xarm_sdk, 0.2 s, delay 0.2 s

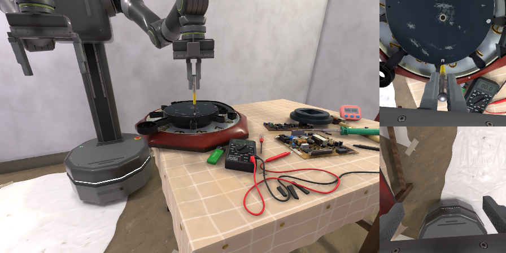R 599 26 782, 0 0 -100, 0 -100 0, 110. L 659 383 724, -1 0 -100, 34 94 0, 10. Camera 1150 207 795, -89 28 -36, 32 95 -3
right.set_servo_cartesian([598.8, 25.7, 782.3, 179.9, 0.1, 0.0])
right.set_gripper_position(850)
left.set_servo_cartesian([658.7, 382.9, 723.6, -179.9, -0.3, 160.3])
left.set_gripper_position(81)

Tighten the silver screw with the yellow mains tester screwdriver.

left.set_servo_cartesian([658.8, 382.4, 721.9, -180.1, 0.0, 201.6])
left.set_gripper_position(10)
